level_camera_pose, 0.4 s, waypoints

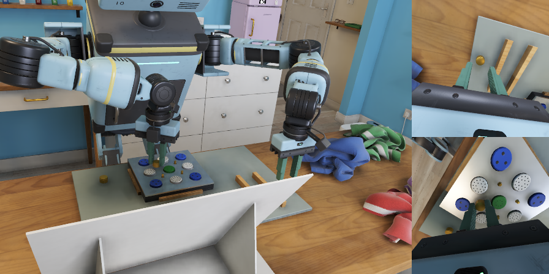R -99 504 848, -1 100 0, 98 1 -20, 20. L 262 497 806, 1 100 -1, -91 1 -42, 35. Base. Camera 557, 4 44 90, 100 -8 0
R475626462499600500598501480020 L566624451501600499409501458035 B500500500

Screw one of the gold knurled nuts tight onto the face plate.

R475626462499600500586501449035 L566624451501600499409500458035
